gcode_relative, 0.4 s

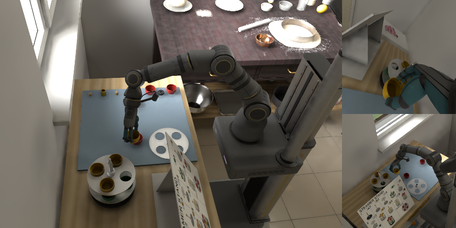R 549 42 179, -9 3 -100, 43 90 -1, 45, tips 13 9 104, 17 67 105, 3 67 105. Base. Camera 588 807 1095, -16 -68 -72, -99 15 8

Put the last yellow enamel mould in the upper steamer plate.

G91 G1 X21.6 Y79.1 Z-3.0 A-0.3 B0.3 C1.8 S30.0
